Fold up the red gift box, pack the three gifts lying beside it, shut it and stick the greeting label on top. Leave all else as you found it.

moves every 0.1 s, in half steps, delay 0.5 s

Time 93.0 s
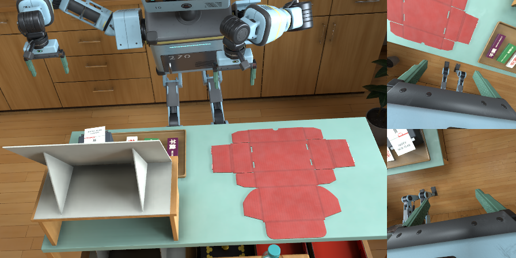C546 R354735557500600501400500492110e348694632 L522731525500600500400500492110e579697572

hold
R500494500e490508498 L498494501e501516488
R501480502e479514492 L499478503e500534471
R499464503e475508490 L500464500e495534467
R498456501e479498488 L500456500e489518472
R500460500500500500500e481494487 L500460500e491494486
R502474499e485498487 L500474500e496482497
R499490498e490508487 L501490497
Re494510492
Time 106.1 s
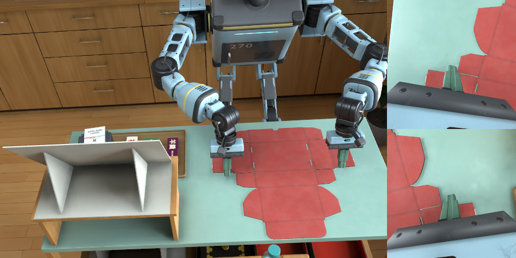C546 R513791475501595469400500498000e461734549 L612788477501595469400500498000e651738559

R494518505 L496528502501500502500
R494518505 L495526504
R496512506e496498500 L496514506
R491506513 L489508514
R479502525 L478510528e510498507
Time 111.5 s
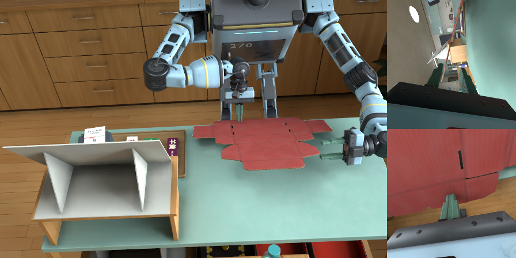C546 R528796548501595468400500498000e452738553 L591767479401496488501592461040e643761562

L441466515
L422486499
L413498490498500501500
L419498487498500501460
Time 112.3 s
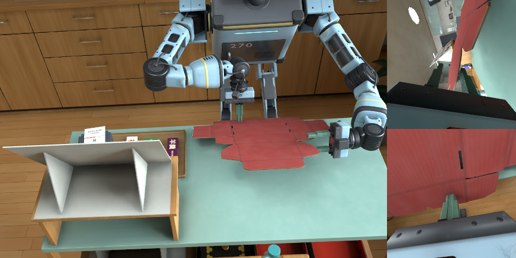C546 R528796548501595468400500498000e452738553 L575760481401496488501590457040e643764563

hold
hold
hold
R502504495499500498500
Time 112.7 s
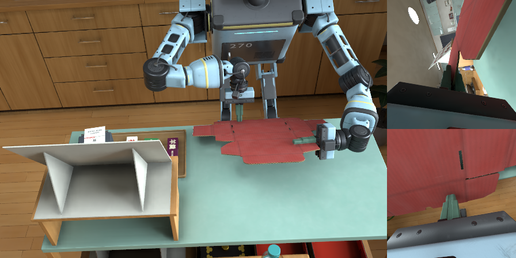C546 R528796548501595468400500498000e452738553 L568760481401495488501590457003e640764562

R510476489487498491500
R522444476474496483500e494476501
R535434466468496479500e501470497
R545444459466496479500
R555458452466496479500
R560470448467496478500
R558492449467496478500
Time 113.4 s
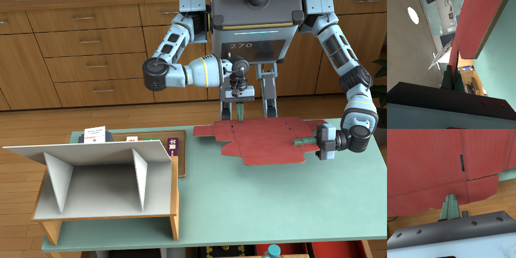C546 R530791545507591460400506496000e451736553 L568760480401496488501590457003e640764562

R552514451468496479500 L501498502496500500500
R533530467479498488500e515532500 L500496509465502496500e502498499
R511538482e507524501 L499496516438506494500e497500499
R499540489e497520504 L499514516439508493500
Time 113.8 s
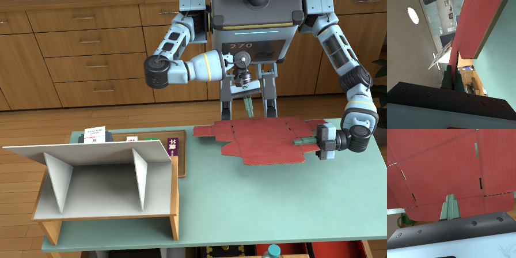C546 R540782537520578441402518491000e453734552 L568760480401496488501590457003e640764562

R496542491 L500536513456508492500
R497544493 L498538525457508489500
R497544495 L498528543447508485500
R496536497 L498508563436508481500
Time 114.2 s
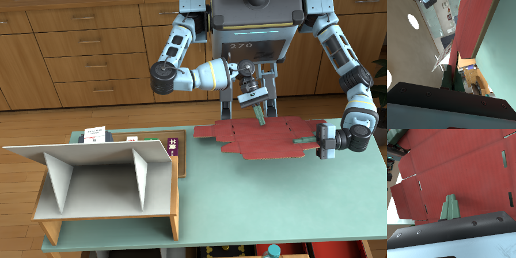C546 R549785528530564429405527485000e458741551 L568759482401495490502581442003e640764562

R496528500 L497488574428508478500
L498486580426506475500e569508547
L497498583428502474500e569508554
L497512579436500477500e562510557
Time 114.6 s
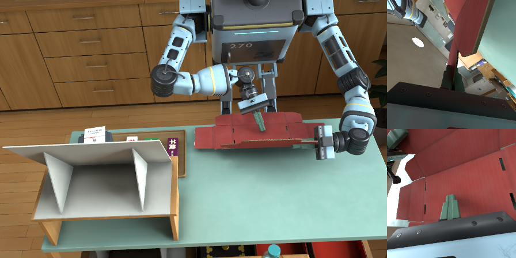C546 R549792526530562428405528484000e458746552 L568766488400498496503548412003e640769565

L498522572446498479500e555510556
L496528557457496485500e542512551
L497528546467498491500e529514544
L496526533480498494500e520512533
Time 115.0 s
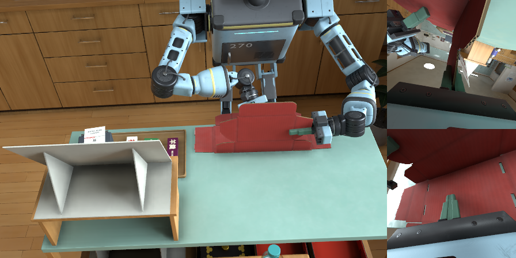C546 R549792526531561427405528484000e458747552 L568764504401513496503494400003e653772575

L497522521489498496500e513510523
L497518512496500495500e507504514
L496514506498500496500e503502507
Le504500503
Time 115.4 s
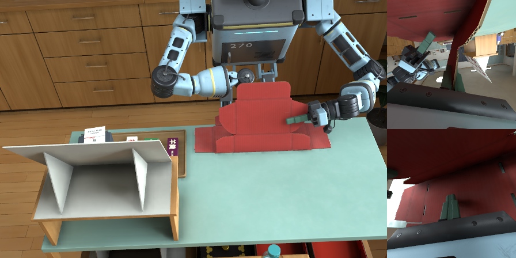C546 R549792526531561427405528484000e458747552 L568768518402519489502458409003e662776586

hold
hold
hold
hold
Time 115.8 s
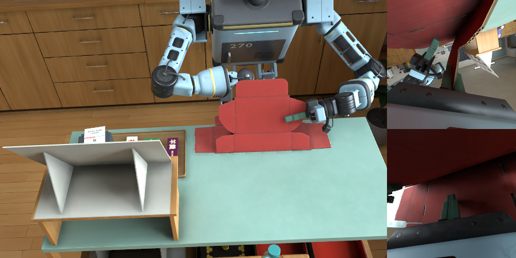C546 R549792526531561427405528484000e458747552 L568771521403518487502449414003e664778590

L501494484521500497500
L504480465537502498500
L503472441555502499500
L504474423567500502540
L503486412575500500540
L504498410578500501540
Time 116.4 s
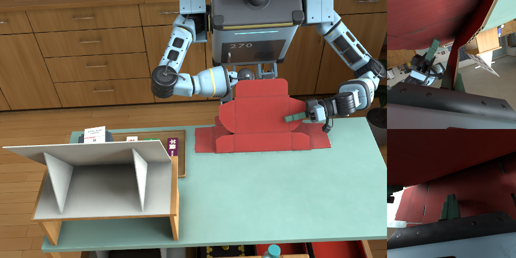C546 R549792526531561427405528484000e458747552 L568771521403519487502450414003e664778590

L512504417572500504540
L524510429564498505529
L546506448550496508500
L571498467528494509500
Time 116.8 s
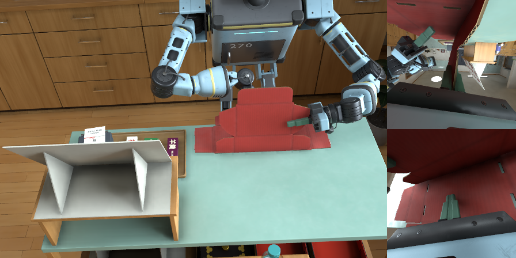C546 R549792526531561427405528484000e458747552 L568765506403523498501496400016e655769574

L588494481511494508500e520480500
L592494490503496507500
R493516499517496499500 L575496518486510498460
R487502495533490491500e452472511 L540500561459534479460
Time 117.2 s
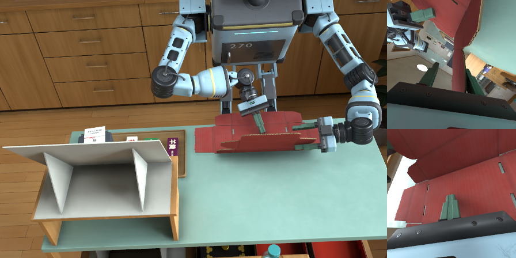C546 R549792526531561427405528484000e458747552 L574766491402517507500542409060e643762562

R481490491545486483500e432458521 L504502593442552465460
R475480490546484481500e429456527 L481506602437558459460
R470478488545482479500e429458531 L468508601435560460500
R467484487544482477500e440472532 L459512596436560462500
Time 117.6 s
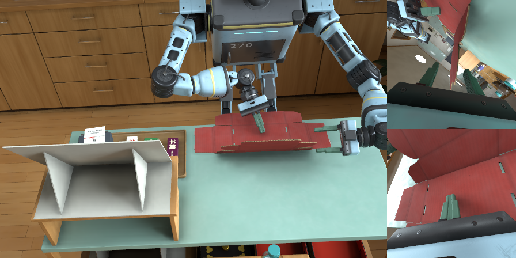C546 R549792526531562428406529484000e458747552 L590765489401512506500546411060e646759562

R466490483544484477500e453498531 L452516591437558461500
R466498483544484477500e464528528 L449516590437558461500
R467510487544482477500e482546519 L445520590435560460500
R473520490544482477500e499552512 L443522586436560462500
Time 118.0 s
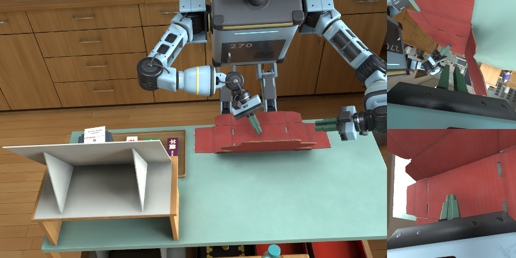C546 R544789524548577457413547486000e442737557 L590766511418548531467505406000e655754566

R484528494535486481500 L441526585437558461500
R496532500519492489500 L440532583436558462500
R501528502 L440536579438556463500e438468458
R501528502 L440542574444552465500e423456452
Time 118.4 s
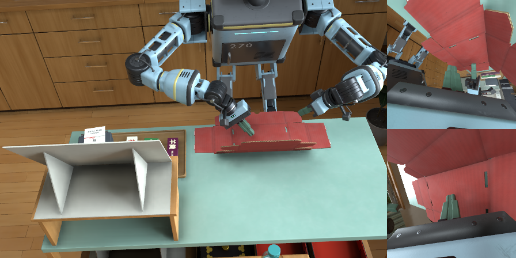C546 R537788520564576489423564495000e434741563 L579769530452583528428481433000e657750565

R501530502 L444554564459540473500e421460458
L451570552481520487500e428492474
L462578533487504501500e454526491
L476580511476500509500
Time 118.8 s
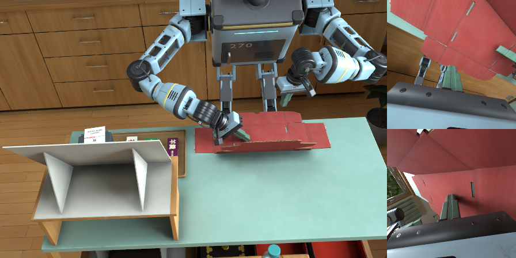C546 R535792519572570505430572501000e436748564 L568775546482598501405483474000e650747561

L489560485472500511500
L496530462
L499500456496500502500
L501468473
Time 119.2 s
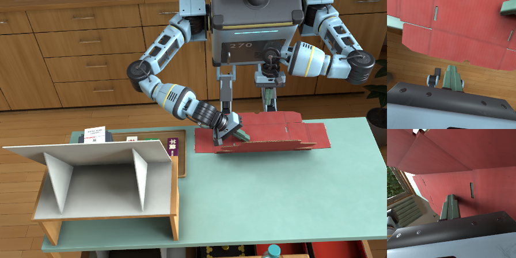C546 R535793519573569505431573501000e435749564 L555790560495597476400495500000e632742552

L500444480
L500436471e504454494
L500442458
L499452445
